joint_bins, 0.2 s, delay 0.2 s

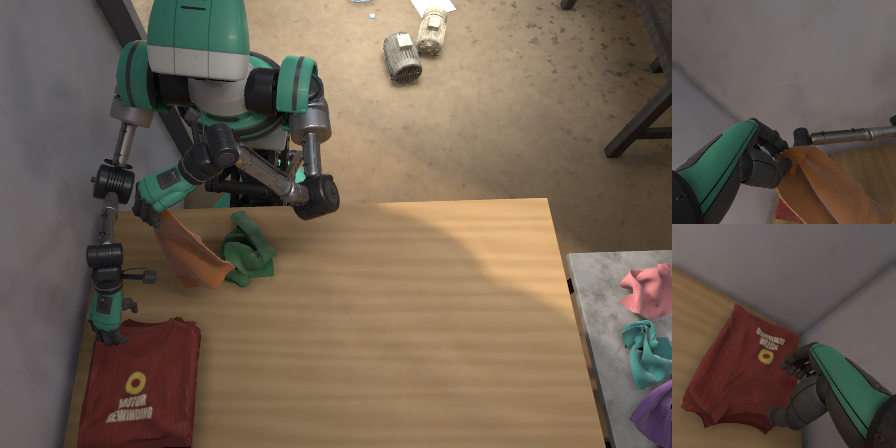R joints 66 13 -30 80 18 -93 31, 663 -131 1000, 2 1 -100, 100 -9 2, 57, tips 15 11 124, 21 83 126, 4 83 125, -13 83 122, -27 86 110. L joints 90 16 -27 99 72 -94 11, 474 -13 1293, 21 -31 -93, -51 78 -37, 0, tips 16 -46 121, 21 -61 126, 4 -59 126, -13 -53 122, -27 -55 109. Torso joints 239. Base. Camera 840 403 2176, -40 -5 -92, -13 99 0

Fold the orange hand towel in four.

128 129 129 128 128 128 128 153 128 128 128 128 128 128 128 128 128 128 128 128 128 128 128 129 127 127 127 127 128 128 0 128 128 128 128 128 128 128 128 128 128 128 128 128 128 128 128 123 149 130
